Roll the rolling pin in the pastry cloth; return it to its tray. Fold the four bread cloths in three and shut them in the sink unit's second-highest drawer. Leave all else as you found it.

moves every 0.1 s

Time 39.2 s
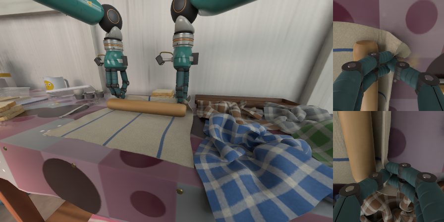C520 R510519341500600501525499597000t500495645i512504646m488505646e572454300 L454521356500600501526499597000t500506644i512497646m488496646e405449303 E506520

R499492487503500499500 L495491488503500499500
R498493486504500498500 L495493487503499499500
R497493486504500498500e504489497 L494494487504499499500
R498495486504500498500e503488497 L494495486505500499500
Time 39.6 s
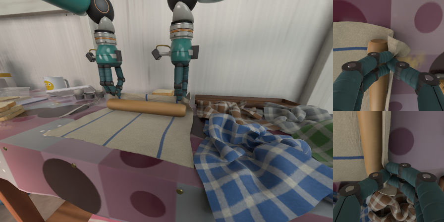C520 R509517337502600506525493597000t500495645i512504646m488505646e574450299 L453518352502600506525494597000t500506644i512497646m488496646e399446298 E506520

R498497485505500498500 L494497485506500499500
R497499484506500498500 L494499485506500498500
R498500486505500499500 L495499487505500498500
R499499489504500499500 L495499490504499499500
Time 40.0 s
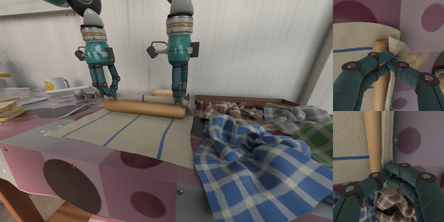C520 R507516330503599515525484596000t500495645i512504646m488505646e575447298 L451517345505599515526484595000t500506644i512497646m488496646e392445293 E506520

R500499493 L496500494
R501500497501500499500
L498501500500500500500
hold
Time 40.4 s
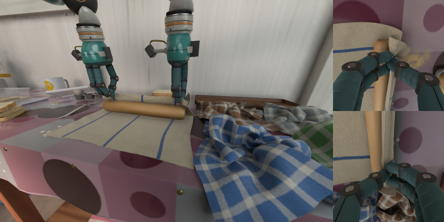C520 R507516329504598517525482595000t500495645i512504646m488505646e575446297 L451517344505599516525483595000t500506644i512497646m488496646e390444291 E506520

R501500499 L498500500
hold
R501500499 L498500499
R501500497501501499500 L498500497502500500500
R500499493503501499500 L497499495503500500500
